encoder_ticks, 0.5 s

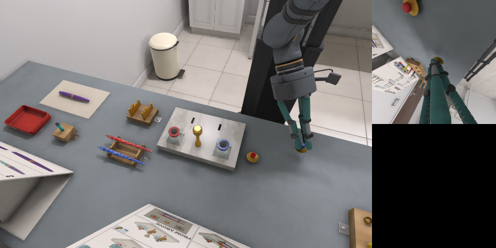R joints 75 -104 90 117 14 -82 107, 436 88 56, 50 46 -73, -54 -49 -68, 15. Torso joints 974. Camera 828 -68 571, -54 -27 -80, -37 93 -6
2897,869,3075,3376,2203,1113,3270,15,974

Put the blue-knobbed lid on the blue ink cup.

2976,973,2982,3452,2173,1135,3250,0,974
